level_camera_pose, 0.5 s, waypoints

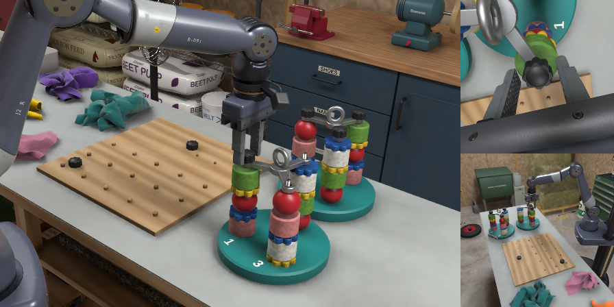R 51 512 1007, 0 100 0, -61 0 -79, 44. Base. Camera 719, 2 45 89, 100 -4 0
R513628502500600500439500421044 B500500500

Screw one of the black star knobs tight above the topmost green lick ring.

R513628502500600500543500410044
